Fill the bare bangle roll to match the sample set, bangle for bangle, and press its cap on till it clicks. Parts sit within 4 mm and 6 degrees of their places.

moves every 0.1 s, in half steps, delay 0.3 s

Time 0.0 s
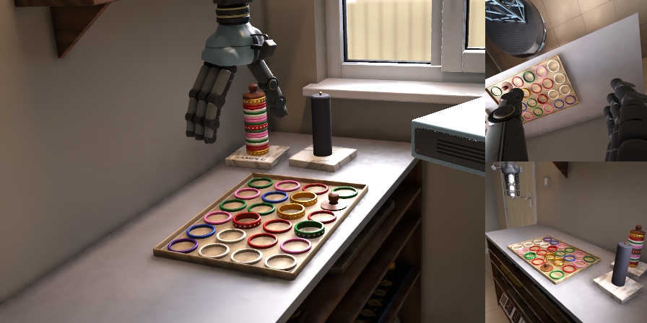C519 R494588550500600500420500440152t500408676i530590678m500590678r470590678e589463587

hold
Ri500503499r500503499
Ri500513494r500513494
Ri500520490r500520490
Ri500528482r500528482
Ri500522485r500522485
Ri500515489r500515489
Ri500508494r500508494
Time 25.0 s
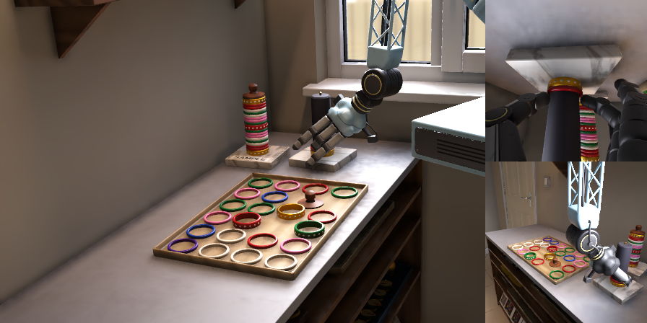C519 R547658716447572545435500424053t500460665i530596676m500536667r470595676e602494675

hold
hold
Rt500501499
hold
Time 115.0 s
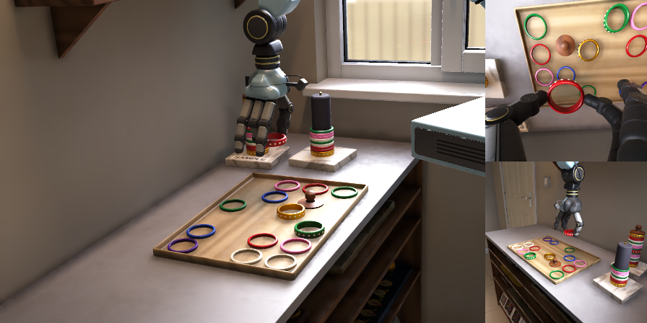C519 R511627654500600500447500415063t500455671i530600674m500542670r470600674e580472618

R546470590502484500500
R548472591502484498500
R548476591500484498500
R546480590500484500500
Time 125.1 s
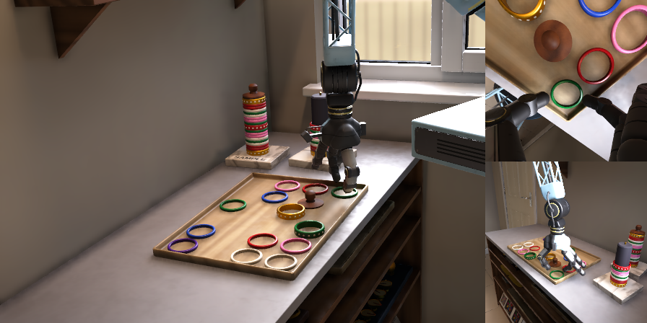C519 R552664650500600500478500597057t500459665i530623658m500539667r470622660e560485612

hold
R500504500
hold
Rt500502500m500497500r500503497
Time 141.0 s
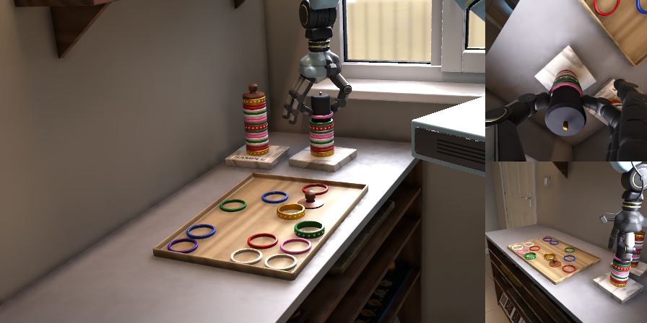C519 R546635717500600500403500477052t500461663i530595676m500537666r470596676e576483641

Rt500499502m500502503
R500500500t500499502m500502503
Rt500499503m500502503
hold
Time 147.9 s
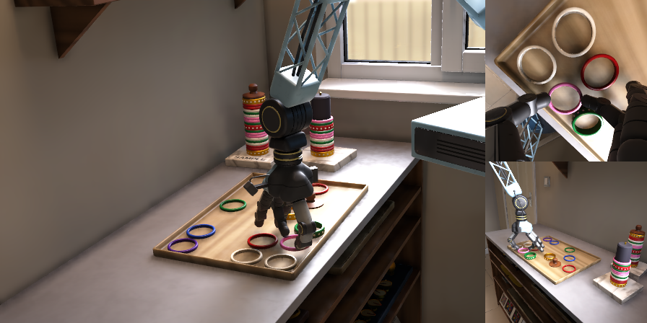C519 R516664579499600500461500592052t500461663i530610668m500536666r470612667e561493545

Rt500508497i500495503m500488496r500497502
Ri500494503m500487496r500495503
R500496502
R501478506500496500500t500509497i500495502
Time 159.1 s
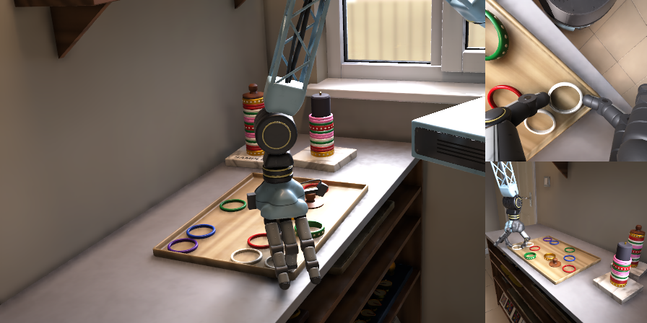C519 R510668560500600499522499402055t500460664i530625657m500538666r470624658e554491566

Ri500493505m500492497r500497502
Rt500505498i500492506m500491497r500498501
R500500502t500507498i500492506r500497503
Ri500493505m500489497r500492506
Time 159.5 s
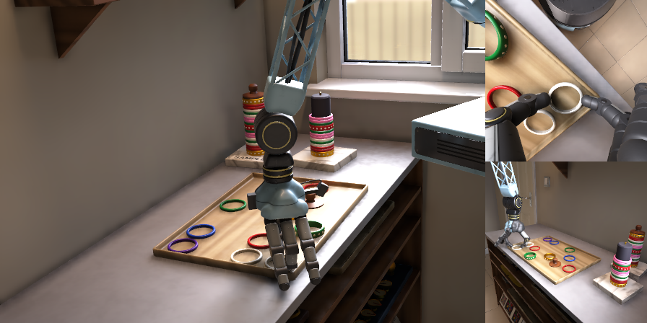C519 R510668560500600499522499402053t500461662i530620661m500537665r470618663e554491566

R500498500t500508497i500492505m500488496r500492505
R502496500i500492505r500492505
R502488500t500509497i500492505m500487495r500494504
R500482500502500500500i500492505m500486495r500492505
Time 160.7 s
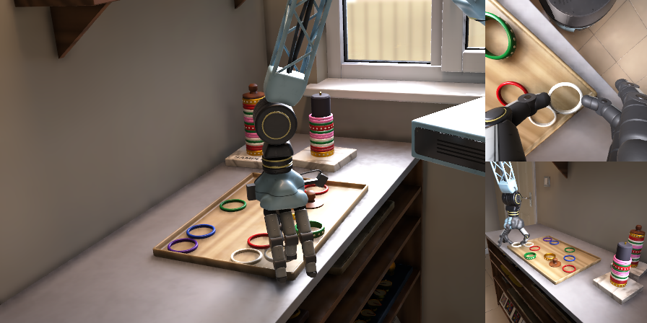C519 R510663560500600500522500402053t500461662i530597676m500537665r470597675e558488566

R504456520500502500500e531468509
R510438545
R516434568500502500500
R521438586500504500500
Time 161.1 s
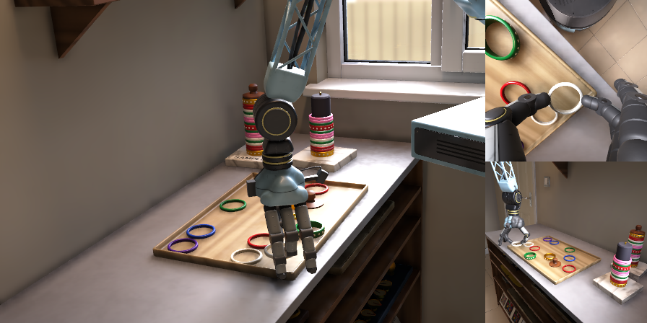C519 R510660562500600500522500402053t500461662i530595676m500537665r470595676e559486566

R522444594500504500500
R524450596500504498500
R524454598500504498500e540470546
R521458600
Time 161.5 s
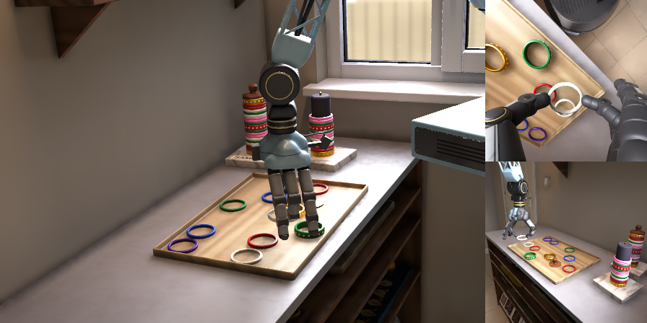C519 R514646577499600500519500402053t500461662i530595676m500537665r470595676e570476575

R523462600502504500500
R525466603
R523466600500504498500
R523468602500504498500
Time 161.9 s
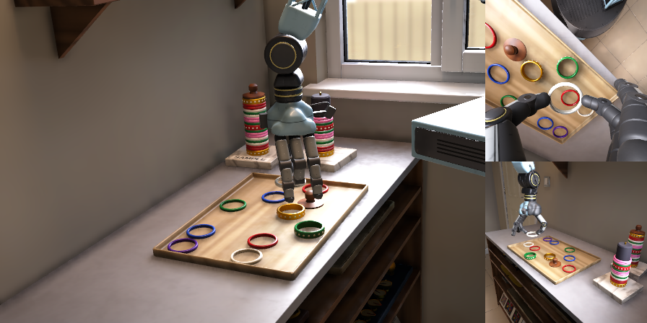C519 R519636599500600499517499402053t500461662i530595676m500537665r470595676e579469587

R523470604502504498500
R523470602502504500500e523492530
R523472602e521492530
R525474605502504500500e517496534
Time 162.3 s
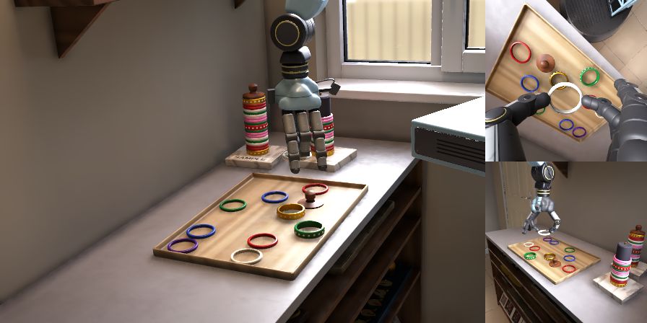C519 R525628624500600500514500401053t500461662i530595676m500537665r470595676e588464600

R525476605e513498533
R523478604500504498500e509502533
R525480605500504498500e507504535
R525480607502504500500
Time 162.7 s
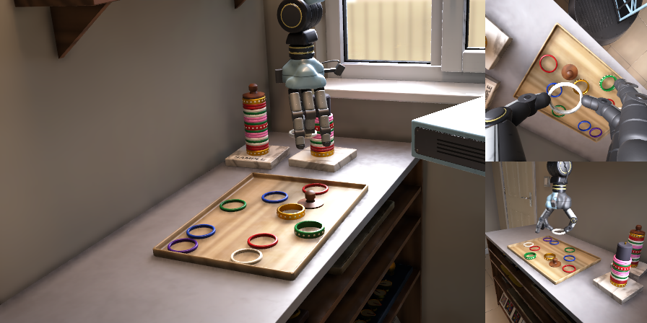C519 R530622647499600500512500401053t500461662i530595676m500537665r470595676e593463607

R525480605502504500500
R525484605
R523486606502504500500
R525486607
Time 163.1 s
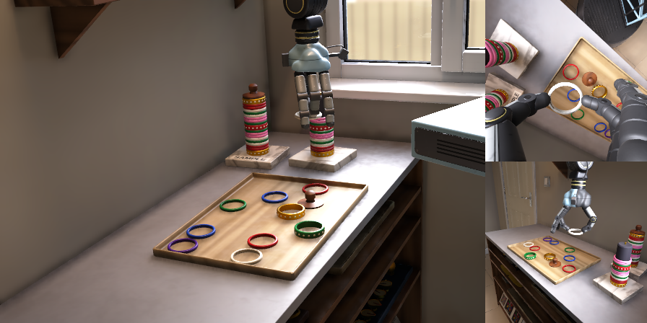C519 R535618667500600500510500400053t500461662i530595676m500537665r470595676e594464613

R525488607500504500500e490516543
R525492607500504500500
R523494604
R522496594502504500500
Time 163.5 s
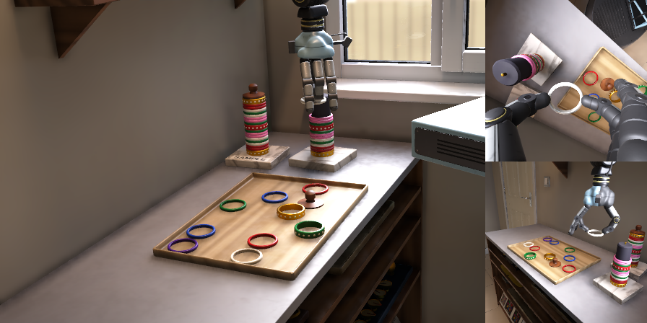C519 R540615690500600500507500400053t500461662i530595676m500537665r470595676e594466623

R519498578
R511500555
R507500535
R505500516
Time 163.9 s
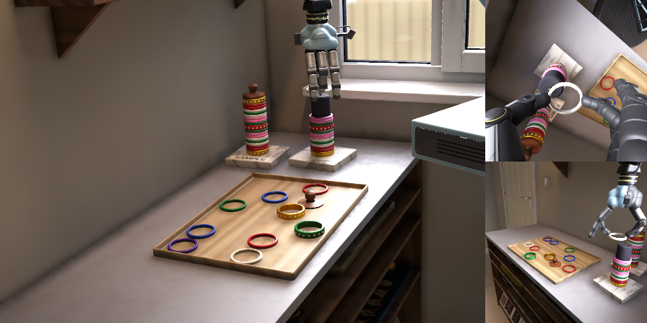C519 R546614714500600499505499400053t500461662i530595676m500537665r470595676e592472636

hold
R500500500
hold
hold
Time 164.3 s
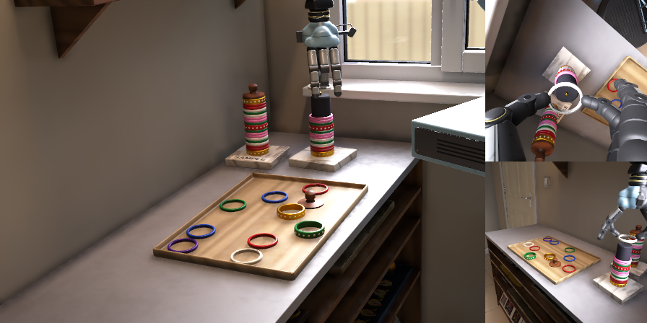C519 R547614719500600500504500400053t500461662i530595676m500537665r470595676e592473639

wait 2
R500516498
R501532494
R500536496e483512507
R502532500
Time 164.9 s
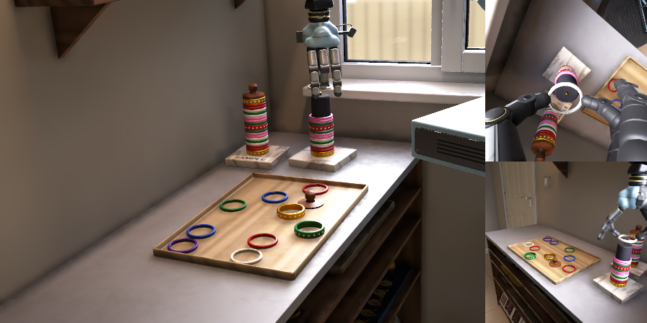C519 R547615719500600500504500400053t500461662i530595676m500537665r470595676e591473640

R502534500
R502538500
R500540500
R498536498
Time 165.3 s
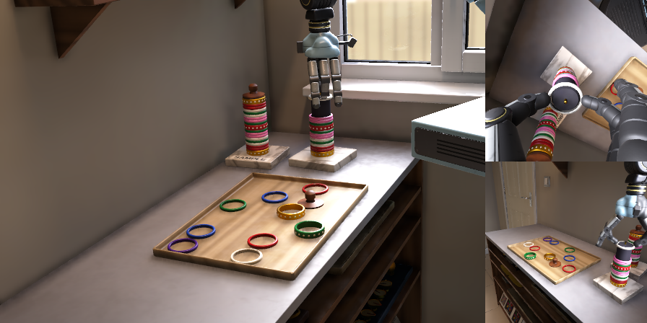C519 R547622718500600500504500400053t500461662i530595676m500537665r470595676e589475641

R500532500
R502524500t500507498m500489496
R500512500t500502499m500496499
Rt500500501m500500501
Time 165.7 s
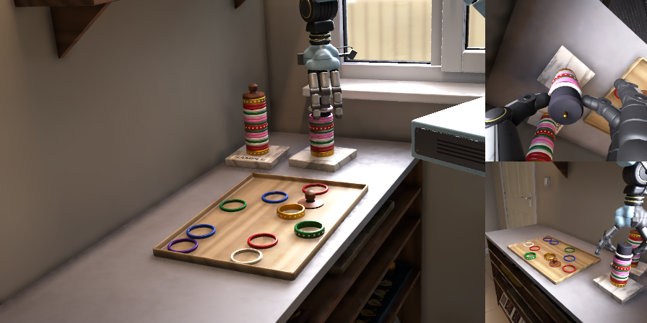C519 R547630718500600500504500400053t500461662i530595676m500537665r470595676e586479645

Rm500501502
Rt500499502m500502503
Rt500499502m500502503
Rt500497504m500502503
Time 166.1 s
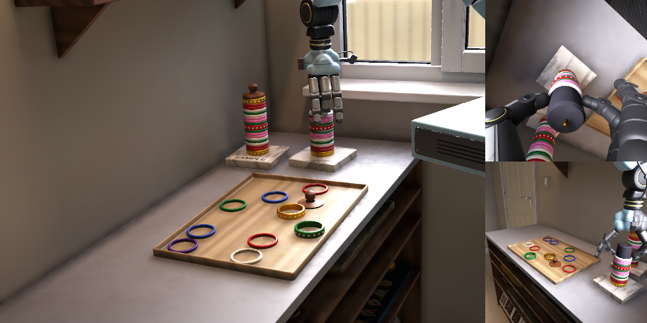C519 R547633718500600500504500400053t500461663i530595676m500537665r470595676e585480646

Ri500513493m500502503r500513493
Ri500517491r500517491
Ri500517490m500501501r500517490
Ri500512492r500513492
Ri500505496
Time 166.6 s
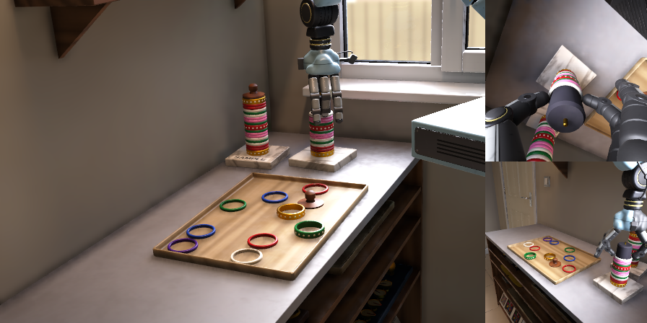C519 R547633718500600500504500400060t500457667i530601674m500541670r470600673e585480646

Ri500501499
Ri500501499r500501499
Rt500499500
R504498500i500502498
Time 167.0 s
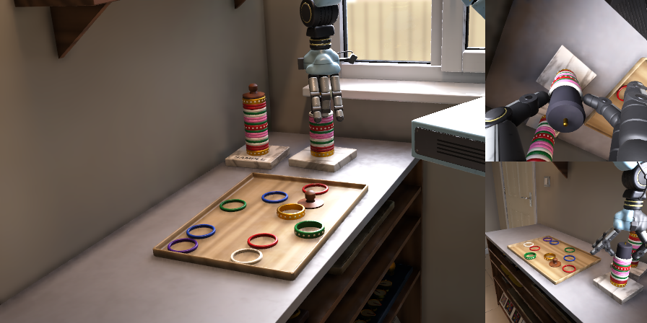C519 R547633718500600500504500400060t500457668i530613667m500541671r470617663e585480646

R520492500
R541482496500502500500t500502498i500515488m500499498r500508494
R568472482t500502500i500516487m500497500r500507495e538466477
R584470463500504500500t500505499i500512490m500493499r500501499e547458464
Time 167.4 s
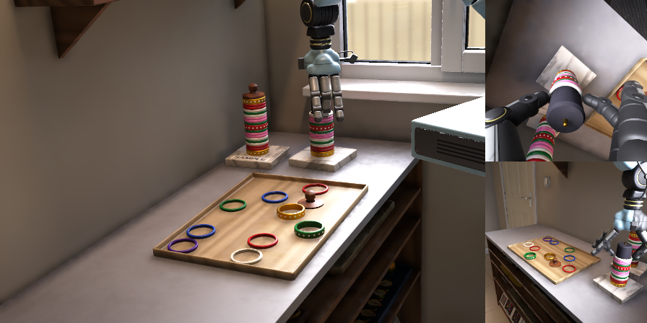C519 R548632718500600500504500400061t500457667i530609670m500541671r470617663e586480646

R562486433500504500500t500501500i500507493m500499500r500502498e538460455
R526506408500504500500t500502500i500504496m500497499r500500499
R489522399498504498500t500503500i500501499m500494498r500501499
R465530401498504498500t500505499i500497503m500492497r500496503
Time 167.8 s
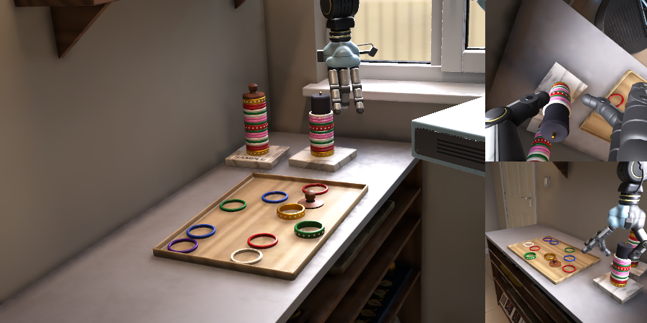C519 R562627712499600501502501400054t500460667i530618662m500537670r470620661e593473642

R448536407t500498499i500507494m500504499r500506494
R439538412500504500500i500509492m500507499r500510491e455510468
R435540418500504500500i500506494e446516469
R429538421498504500500t500497500i500504497e446520473
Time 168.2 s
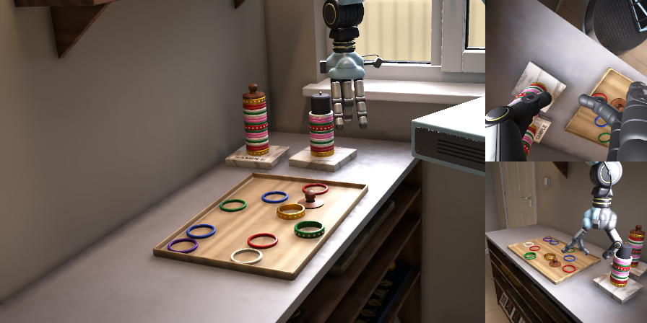C519 R559632691500600500499500400045t500463666i530616665m500531667r470615665e594469632

R426538425498504500500r500505496
R424538427500504500500r500505496
R420538431r500503497
R417536435500502502500r500500499e440532469
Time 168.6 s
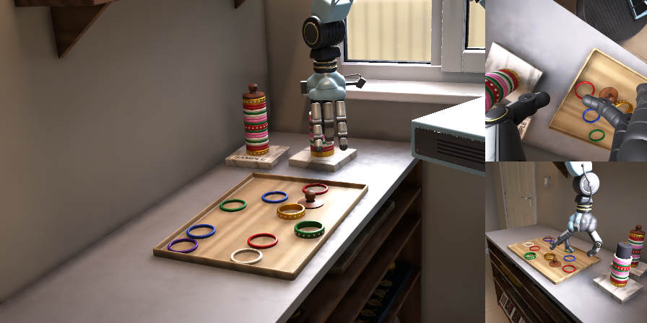C519 R544641673500600500496500400056t500459665i530624658m500539667r470622659e583472626

R415536438498504502500e439536467
R411536442500504502500r500503497
R408534448500504502500r500503497
R406532452500504502500r500503497
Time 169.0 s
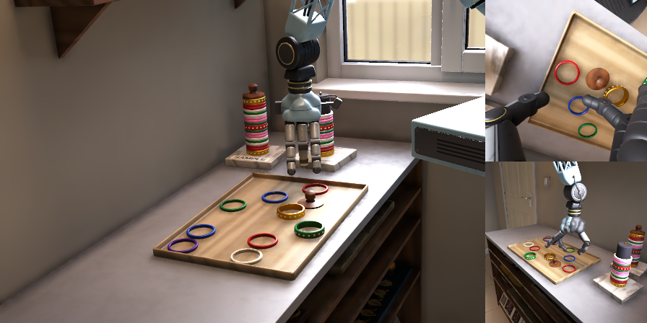C519 R526649658501600500493500400057t500459665i530625657m500539667r470622659e570478619

R404530455500504502500r500503497
R401528461r500503497e445550465
R410522472500502500500r500503497
R423518481500502500500
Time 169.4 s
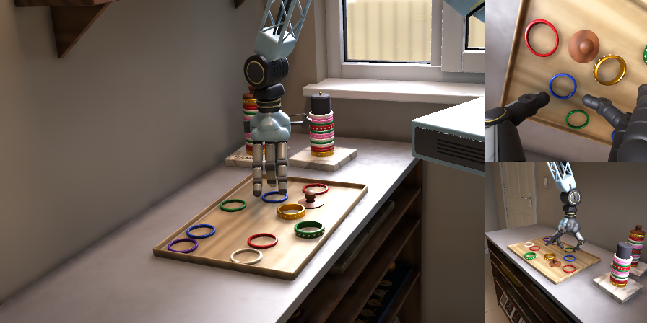C519 R503657646500600500489500401057t500459665i530625657m500539667r470619662e554490610

R445512491500502502500r500503497
R464506497r500503497
R482500498r500503497
hold
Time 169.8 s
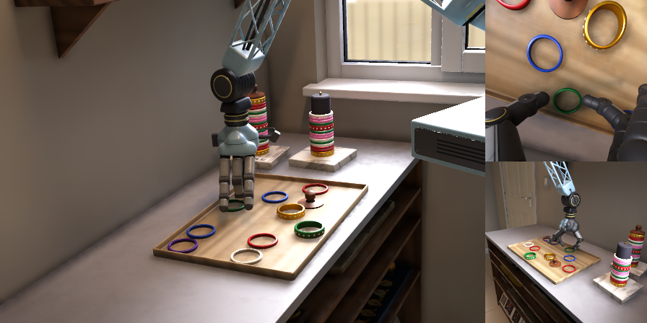C519 R486662641501600500487500401057t500459665i530625657m500539667r470618663e545499605

Rr500505496
Rr500506495
hold
Rr500505496
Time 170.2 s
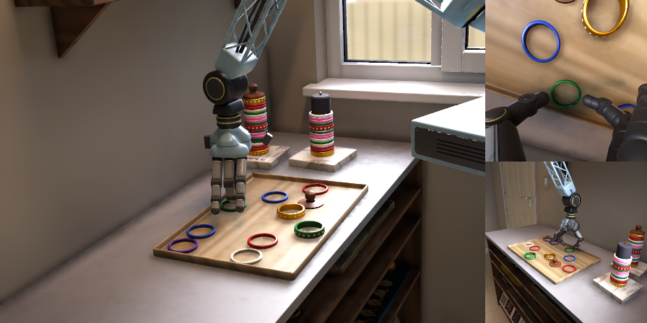C519 R484662641500600500487500401057t500459665i530625657m500539667r470616665e544500605

Rr500505496
Rr500505496
Rr500504497
hold
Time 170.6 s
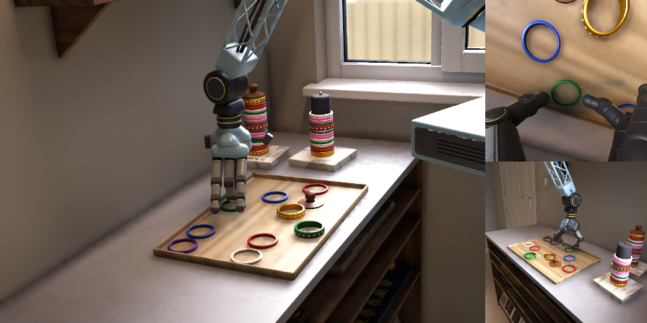C519 R484662641500600500487500401057t500459665i530625657m500539667r470620661e544500605

R500502500
R496510500
R494518497
R496520500498500500500
R498520500
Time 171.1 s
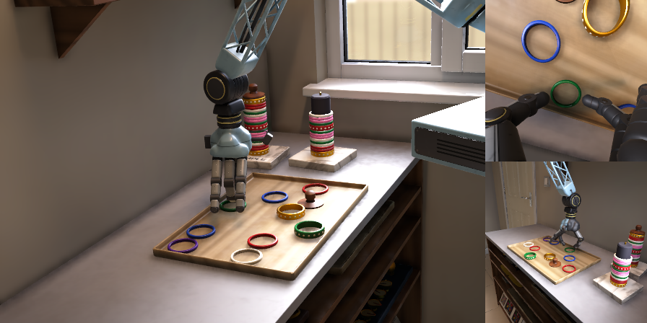C519 R484662641500600500487500401057t500459665i530625657m500539667r470624658e544501605

R500518502498500502500
R500516500
R502508500
hold
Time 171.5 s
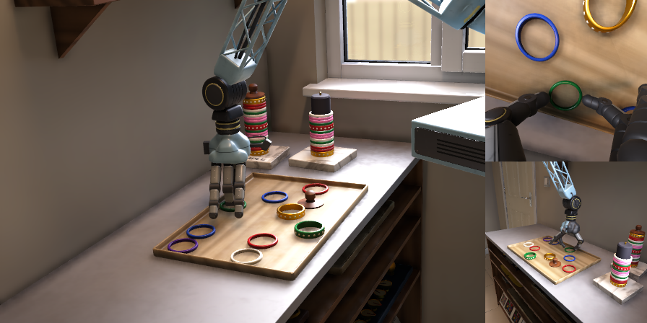C519 R483667641500600499487499401057t500459665i530625657m500539667r470624658e542504607

hold
Rt500502500m500498500
R500502500t500504499i500496503m500493499r500499501
Ri500493506r500497503
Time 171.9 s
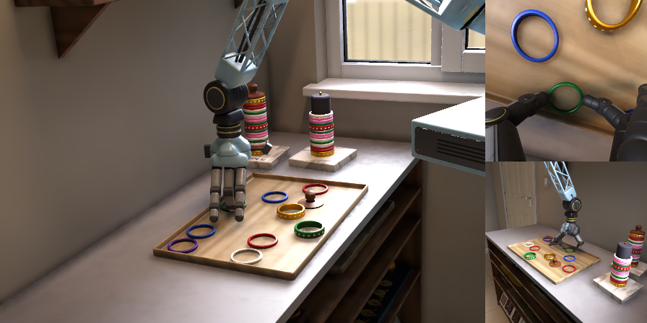C519 R483668641500600499487499401056t500459665i530625657m500539667r470624658e542504608

Ri500493506r500496504
Ri500494505r500496503
Ri500494505r500497503
R500500500
R500498500
R502496500
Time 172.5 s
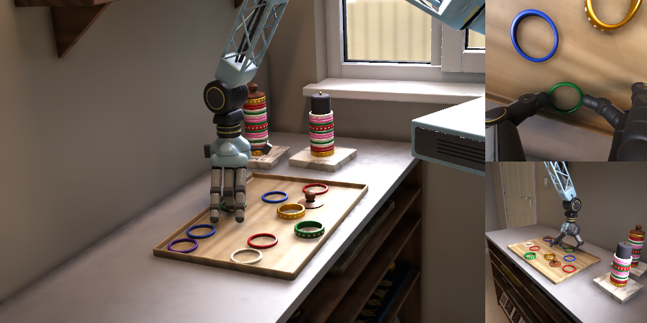C519 R483668641500600498487498401055t500460664i530616664m500538667r470617664e542504608

R502490500502500500500t500503499m500495498r500499501
R500484500t500503499m500495498r500498502
R500478500502500498500t500504499i500499501m500494498r500497502e504490480
R500478502t500505498i500498501m500493497r500497502
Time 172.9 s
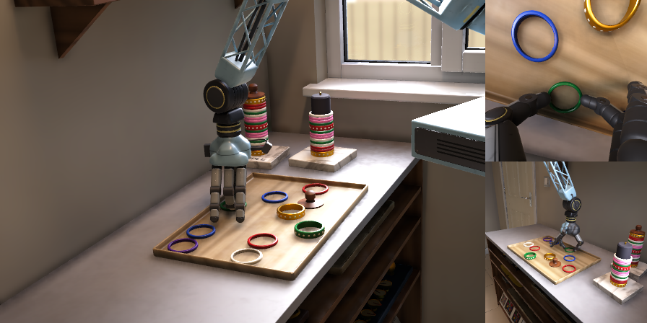C519 R483667641500600499487499401051t500461664i530614666m500535666r470618663e542504607

R500486500t500506498m500492497r500497502
Rt500507497m500491496r500494504
Ri500495503m500490496r500493505
Rt500508497i500492505m500489496r500492505
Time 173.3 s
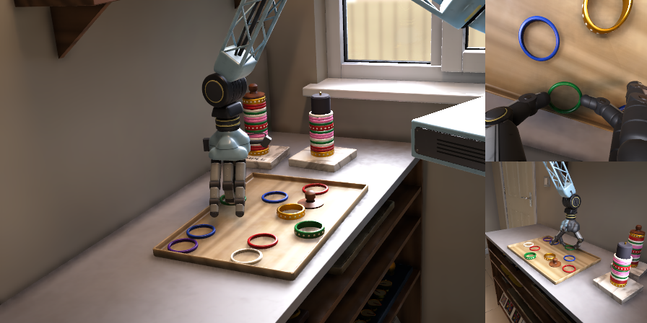C519 R483663641500600500487500401051t500461664i530612667m500535666r470614665e543502605

R500496500t500509497i500492505m500488496r500493504
R504478502i500492504
R509456509i500494503r500495503
R522436524i500495503r500494503
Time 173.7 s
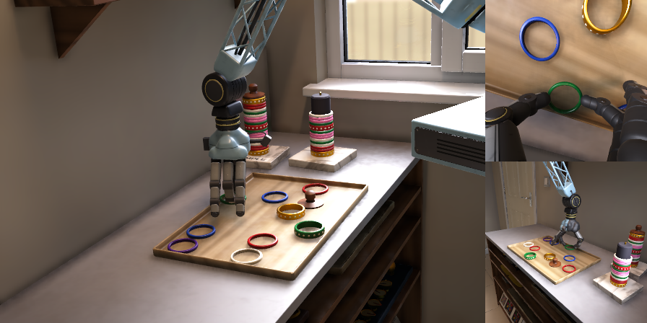C519 R483663641500600500487500401052t500461664i530606671m500536665r470607671e543501604

R533424539500502500500i500494502e547448508
R544424552e549450512
R549430558i500497501r500497501e550454520
R553440563r500497501e548458524
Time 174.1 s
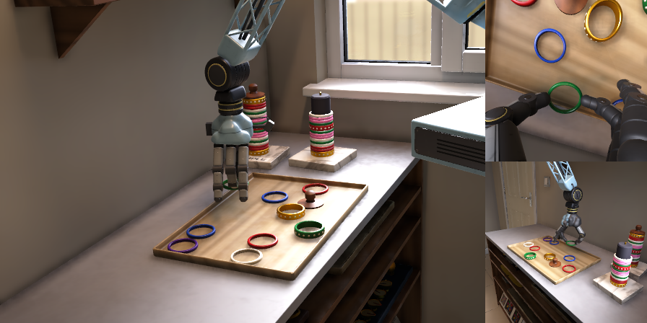C519 R487650646500600500487500401052t500461664i530598675m500536665r470599675e551492605

R555444565e546464524
R556448567e544468526
R558450571e544470526
R560454571e542474526
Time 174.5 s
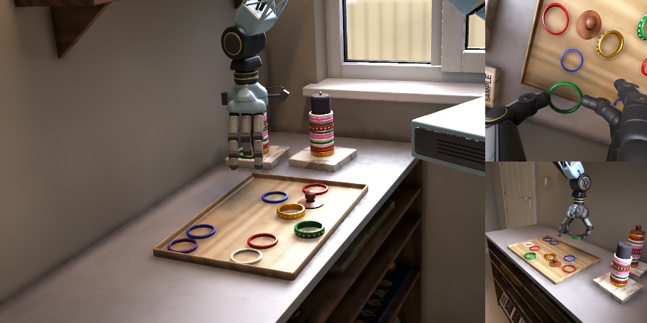C519 R497638657500600500487500401052t500461664i530595676m500536665r470596676e560484609

R560458571e540478526
R560462571500502500500e536480527
R562464574e536482527
R562466574e532486529
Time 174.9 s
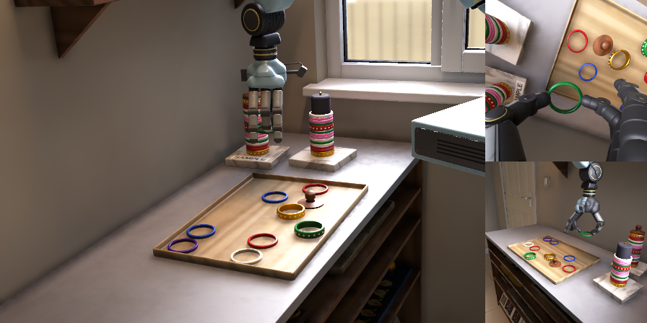C519 R509627672500600500487500401052t500461664i530595676m500536665r470595676e570478615

R562470576e530490529
R562474576500502498500
R564476576
R565478578
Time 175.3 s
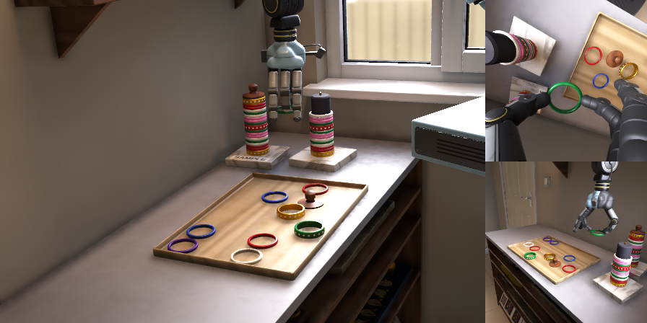C519 R525618691499600500486500401052t500461664i530595676m500536665r470595676e580473622

R564484576
R556492567e514504529
R547496556e508506525
R535498541e506504519
